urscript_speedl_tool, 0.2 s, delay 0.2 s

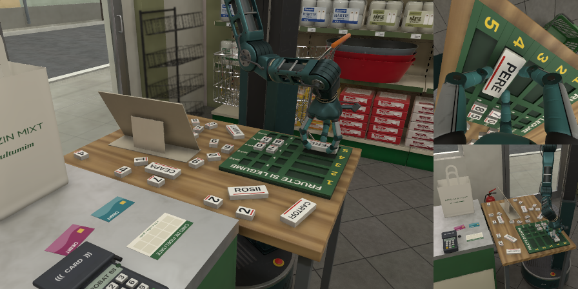R 320 452 982, 0 100 0, -48 0 -88, 53, tips 0 -35 152, 30 17 153, -30 17 153. Base. Camera 500, 0 42 91, 100 0 0

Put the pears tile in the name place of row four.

speedl(in_tool([0.000, -0.002, 0.002, 0.00, 0.00, 0.00]), a=5)
rq_move(190)
set_thumb([0.000, 0.000, 0.000])
set_index([0.000, 0.000, 0.000])
set_middle([0.000, 0.000, 0.000])
set_base([0.000, 0.000, 0.00])
